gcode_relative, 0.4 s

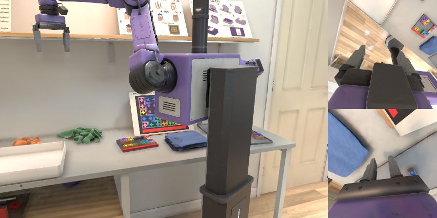R 369 -442 89, 0 0 -100, 53 -84 0, 34. L 442 408 539, 0 0 -100, 0 -100 0, 94. Base. Camera -539 753 526, 70 -67 -23, -69 -72 0

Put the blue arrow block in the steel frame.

T1 G91 G1 X-22.9 Y-87.2 Z-0.9 A0.1 B-0.2 C11.1 S34.4
